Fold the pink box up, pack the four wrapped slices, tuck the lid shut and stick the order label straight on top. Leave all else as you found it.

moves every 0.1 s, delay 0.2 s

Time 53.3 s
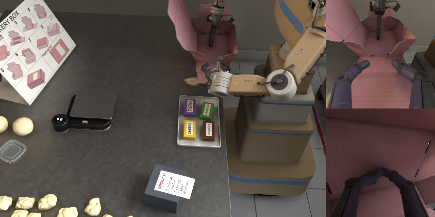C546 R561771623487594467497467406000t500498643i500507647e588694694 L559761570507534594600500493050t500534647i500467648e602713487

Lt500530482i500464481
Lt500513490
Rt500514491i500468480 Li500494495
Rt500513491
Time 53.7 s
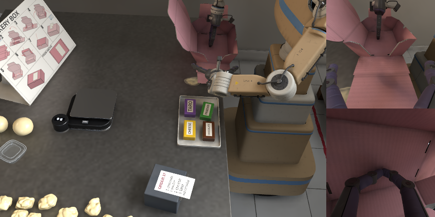C546 R561771623487594467497467406000t500498643i500507647e588694694 L559761570507534594600500493126t500594633i500401632e602713487

Lt500501498
Rt500514492
L502503511
R503505500 L503513529
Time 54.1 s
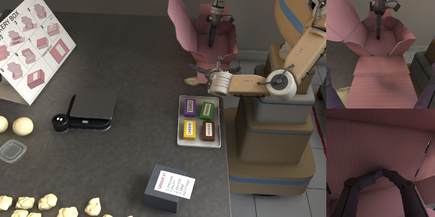C546 R561771622487594467497467406000t500497642i500506646e588694694 L559761570507534594600500493126t500602627i500398628e602713487

L503519542
Rt500515492i500468481 L503519545
Rt500516493 L503512539500500500500
L504505535
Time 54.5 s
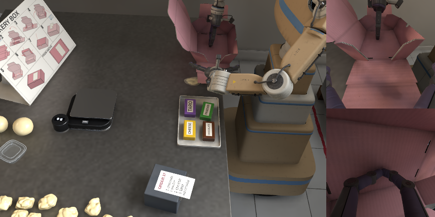C546 R561771622487594467497467406000t500497642i500506646e588694694 L560767580507534594600500492126t500602627i500398628e600717494

L503497524504500500500
L502489512510499500500
Rt500515492i500467480 L502487504510499500500
L502490502506500500500
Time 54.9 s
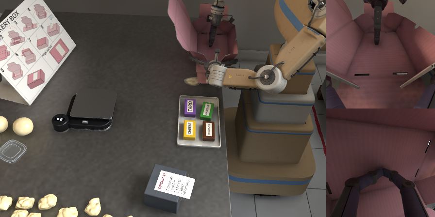C546 R561771623487594467497467406000t500498643i500507646e588694694 L561770595508532595600500492126t500602627i500397628e599721504

hold
Li500502501
hold
R503493499498501499500t500513494i500470483 Li500502501
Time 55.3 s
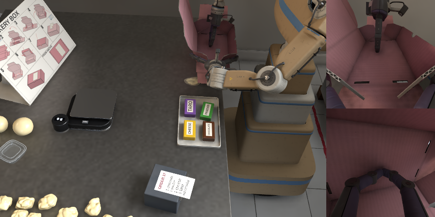C546 R561771623487594467497467406000t500498643i500507646e588694694 L561766596507522597600500493126t500602626i500397628e600722504

R502471500497500500500t500502498i500484492 Lt500499500
R502452507493500501500t500488502i500505499 Li500498499
R505448517489499502500t500477502i500520499
R507454530486498502500t500487502i500512500 Li500498498
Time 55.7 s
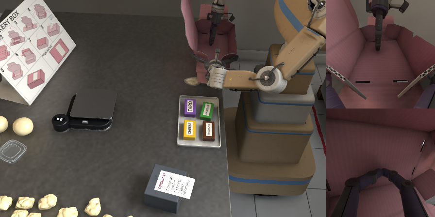C546 R561766622487593466497465406000t500497644i500507647e588692696 L561766596507522597600500493126t500602626i500400630e600722504

R508464541487498501500t500484501i500519501
R509472548488498501500t500491500 Lt500501500
R509476550489498501500
R509478552489499501500 Li500498498
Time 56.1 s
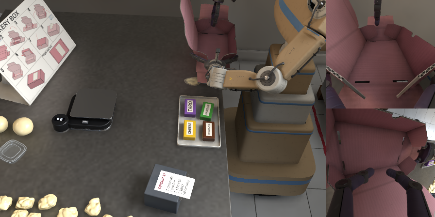C546 R563747634485586450500450413025t500478646i500520646e599685715 L561766596507522597600500492126t500601627i500399629e600722504

R510480553489499502500 Li500497498
R509489551490498502500
R507502552489498502500 Li500497498
R505517550489498502500 L500499499i500501500
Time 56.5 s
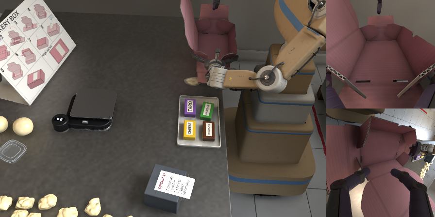C546 R567738655484576437504437423042t500470646i500529647e621680733 L561766596507522597600500493126t500602626i500399630e600722504

R504529546489498502500 Li500501501
R503538537489498501500
R503545527487498501500
R502543507488498502500e481525488
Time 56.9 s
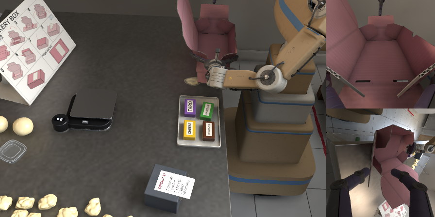C546 R569743677484564425508425434042t500470646i500529647e634679738 L561766596507522597600500493126t500602626i500398629e599722504

R501536485489499502500
R499521465493499501500 Lt500499500i500514509
R499505454
R498491452 Lt500498501i500501501
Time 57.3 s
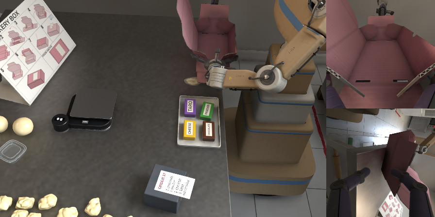C546 R570761681485549414512414449042t500470646i500529647e627689733 L561766596507523597600500493126t500602626i500397628e600722504

R498485454 Lt500494505i500499500
R499487466500501500500 Lt500490508i500504503
R500492483 Li500514509
Lt500491506i500517510
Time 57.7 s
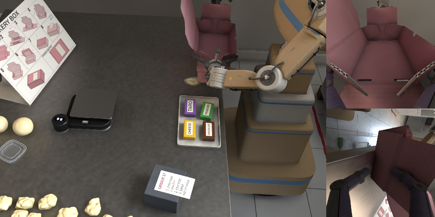C546 R568760661486547413512413451041t500470646i500529647e626694731 L561766596507522597600500492126t500600627i500402632e600722504

Lt500492505i500516509
Ri500502500 Lt500492505i500513506
Lt500487508i500516506
hold
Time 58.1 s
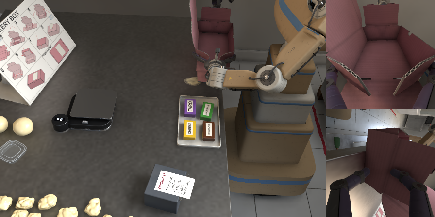C546 R568759657485547413511413452041t500470646i500528646e626694731 L561766596507522597600500493126t500592633i500412638e600722504

Ri500503500 Lt500490506
Ri500503501 Lt500492504i500510504
Li500510505
Ri500504501 Lt500493504i500511505
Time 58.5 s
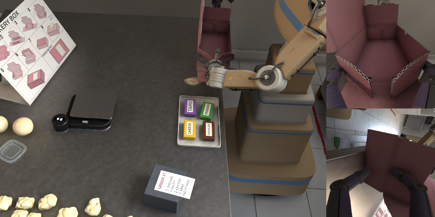C546 R568759657485547413511413452041t500470646i500528646e626694731 L561766596507522597600500492126t500584639i500420641e599722504

Li500512505
Lt500492504i500513505
Li500514505
R500496491504501499500i500505501 Lt500491504
R499493479511503498500
R497492475517504497500i500506502
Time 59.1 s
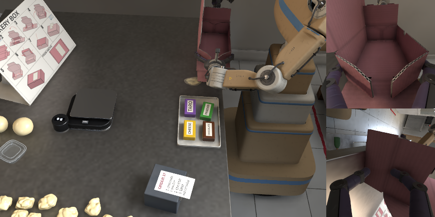C546 R568759657485547413511413451041t500470646i500528646e626694731 L561766596507522597600500492126t500584640i500421642e599722504

R495495479521504497500i500509503
R496498486517503498500i500513505
R498500492i500516506 Lt500493504i500516507
Ri500511504
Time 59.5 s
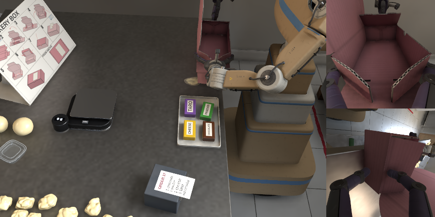C546 R566756650483567428505427431036t500470646i500523644e623692731 L561766595507523597600500493126t500583640i500420641e599722503

hold
Ri500501500
Ri500498500 Lt500493503i500514505
Ri500496499 Lt500497501i500506502
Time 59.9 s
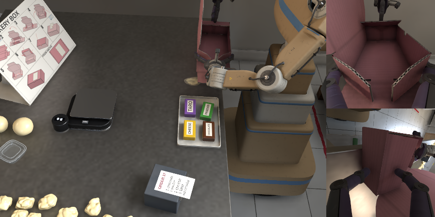C546 R566757649483570430504430429050t500470646i500537649e621692730 L561766596507522597600500493126t500584640i500420642e600722504

Ri500494499 Lt500501500i500499500
Ri500493499 Lt500503498i500497498
Ri500492498 Lt500503498i500497498
Ri500491498
Ri500490498
Ri500490498
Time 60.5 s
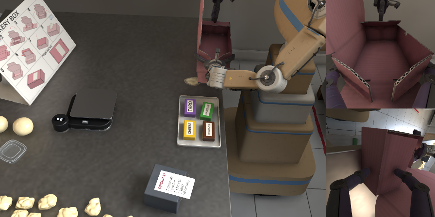C546 R566757649483570430504430429048t500470646i500535648e620692730 L561766596507522597600500493126t500588637i500416639e600722504

Ri500490498
Ri500490498
Ri500491499 Li500501501
hold
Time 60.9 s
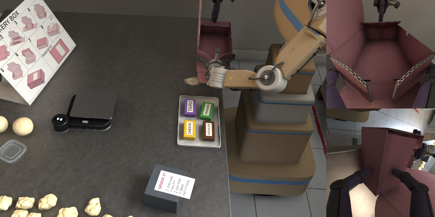C546 R566757649483570430504430429043t500470646i500530646e620692730 L561766596507522597600500493126t500588637i500415639e600722504

hold
Li500502501
hold
R500503499500500500500
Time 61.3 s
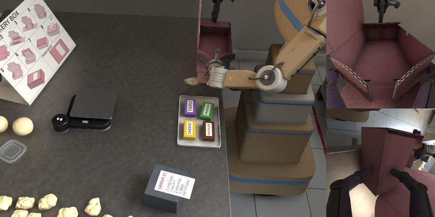C546 R566757649483570430504430429041t500470646i500528646e620692729 L561766596507522597600500493126t500589637i500415639e600722504

R498509497498499500500 Li500502501
R497509495503500499500
R496502493512501498500i500495500
R496496493519502497500 Lt500498501i500503501
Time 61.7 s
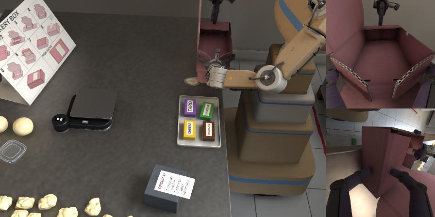C546 R565759648484569429504429430040t500470646i500527646e620693729 L561766596507522597600500493126t500588637i500415639e600722504

R495495494522503497500i500498500
R495497494523503497500i500499500
R496500495522503497500e459488467
R497502495522503497500i500501500e459484462
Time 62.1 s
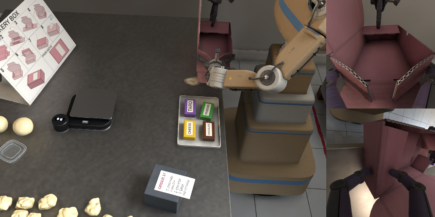C546 R563759647485586450499450414038t500470646i500525646e610691723 L561766596507522597600500493126t500588637i500416639e600722504

R497505495522502497500e459480456 Lt500502499i500496498
R497512496522502498500i500501500e464482453
R498521499520502498500i500501500e472489454
R499519502515502498500t500505500e482494465 Li500498499
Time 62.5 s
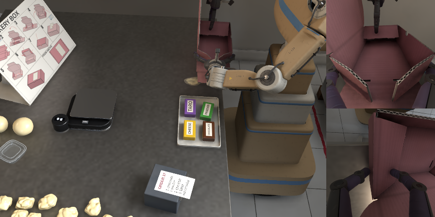C546 R561761645489597480494479402040t500470646i500527646e593685708 L561766596507522597600500492126t500589636i500415638e600722504

R500509503e491494482
Ri500500501e496493493
Rt500504499i500494499 Li500499499
R501499501t500513495i500477493
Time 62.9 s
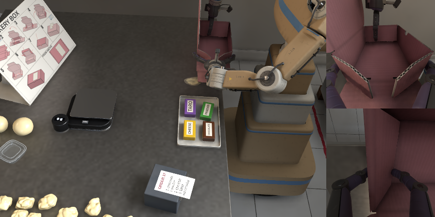C546 R560768646491600497491497400039t500474646i500529646e584681694 L561766596507522597600500492126t500590636i500412637e600722504

R501499501499499500500t500523491i500463485e500495502
R502499501498499500500t500526489i500462482e500492503 Li500499500
R502498501t500523490i500470485e500493503
R501498503t500524490i500470486e500496502
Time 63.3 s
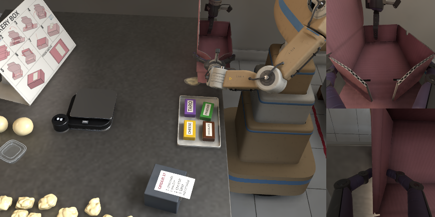C546 R560768647491599496492496400019t500481643i500517643e584679695 L561766596507522597600500492126t500590636i500411636e600722504

R501498503499500500500t500523490
R501498503498500500500t500522490i500471485
R502499502t500520490i500473486
R502499502
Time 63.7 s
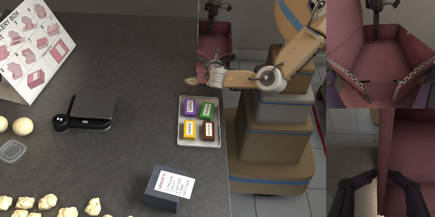C546 R560768648491599495492494400003t500489642i500509642e584677696 L561766596507522597600500492126t500591635i500410636e600722504

R501499502
Rt500520491i500473485
hold
hold
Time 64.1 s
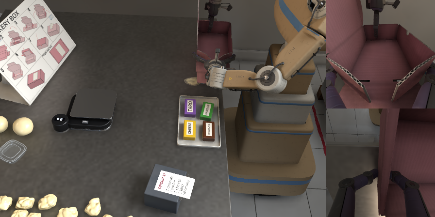C546 R561768648491599494492493401003t500490642i500510643e585677698 L561766596507522597600500492126t500590636i500411636e600722504

Rt500520489i500471483
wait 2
R501502500
R501505500
R501506500
R502507500
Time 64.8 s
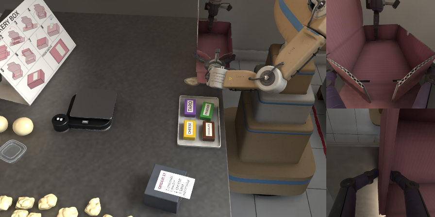C546 R561768648491599494492493401003t500491643i500510643e585677698 L561766596507522597600500492126t500590636i500411636e600722504

R502510500
R501512500
hold
hold
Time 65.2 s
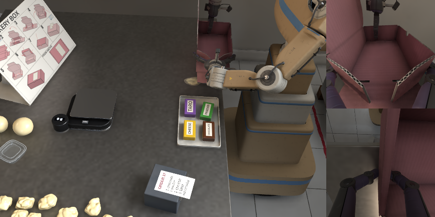C546 R561769649490599494492493401002t500491642i500510643e585678698 L561766596507522597600500492126t500590636i500410636e599722504

hold
R502507500500500499500t500510496i500484493
R502503500t500500501i500499500
R501498500500500498500t500498500i500501500
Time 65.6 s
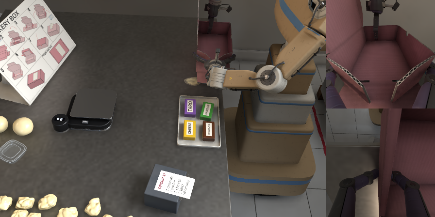C546 R561769649490599494492493401002t500492642i500511642e585678698 L561766596507522597600500492126t500590636i500410636e599722504

R501494500t500496500i500503500
R502493500t500488501i500511501
R502495500t500481502i500517502
Rt500484503i500515503
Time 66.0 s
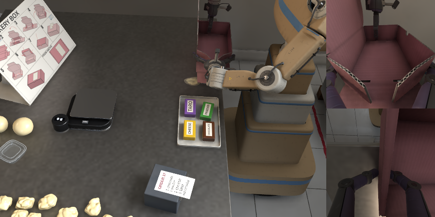C546 R560768649493600494492493401009t500488642i500514643e585678698 L561766596507522597600500492126t500590636i500410636e599722504

hold
hold
hold
hold
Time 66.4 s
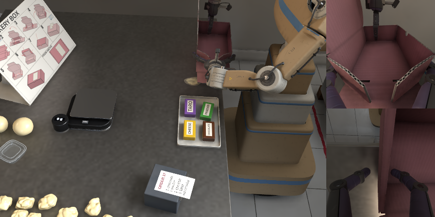C546 R561768649492600494492493401043t500470646i500530646e585677698 L561766596507522597600500492126t500590636i500410636e600722504

hold
R502499501
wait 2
R501499500
hold
R501495500 Lt500498501i500502501
R504476499499500500500t500503499i500495499 Lt500495503i500507504
R507457498497499500500t500504500i500496500e501467508 Lt500493504i500511506
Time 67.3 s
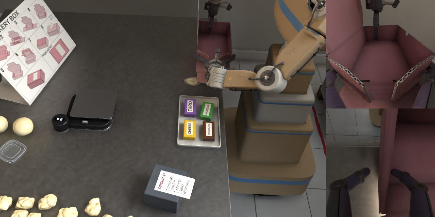C546 R561768649492600494492493401043t500470646i500530646e585677698 L561766596507522597600500492126t500590636i500410636e600722504

R508456494496492502500e502464508 Li500511505
R507462488496485505500t500503501i500497501 Li500507503
R504475482495477507500t500503501i500496501 Lt500499501i500502501
R503487479495472508500t500504500 Li500499500
